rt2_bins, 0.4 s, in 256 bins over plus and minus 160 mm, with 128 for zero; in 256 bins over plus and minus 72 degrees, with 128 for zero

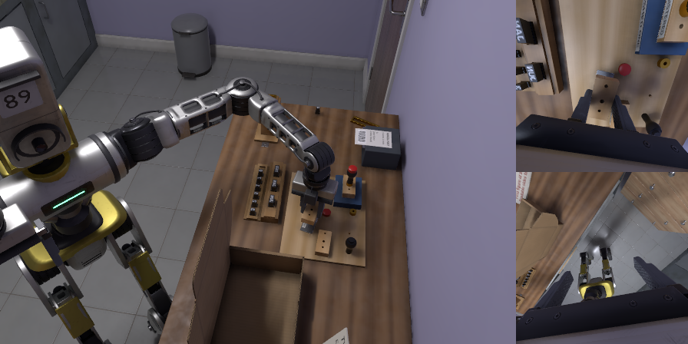R 374 -151 449, 0 0 -100, 0 -100 0, 110. L 381 517 67, 0 0 -100, 89 46 0, 35. Base. Camera 876 -105 1057, -52 45 -73, 66 75 0

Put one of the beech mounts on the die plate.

0 128 128 128 128 128 128 0 127 128 120 128 128 128 197 128 128 128
